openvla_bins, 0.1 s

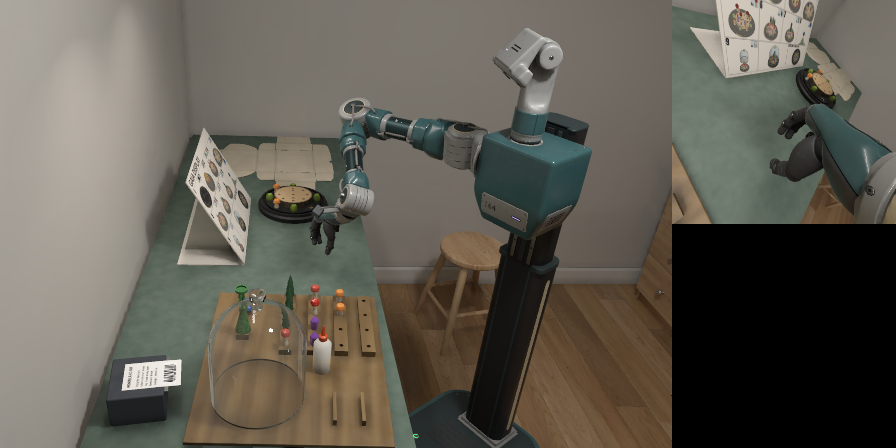R -38 59 1669, -12 86 49, -52 -48 71, 41, tips 15 19 124, 24 74 126, 7 75 125, -10 40 66, -21 39 59. Base. Camera 965, 6 -87 -49

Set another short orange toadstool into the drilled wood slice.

134 138 109 129 119 121 107 128 128 128 128 128 128 128 128 128 128 128 128 128 128 128 128 128 128
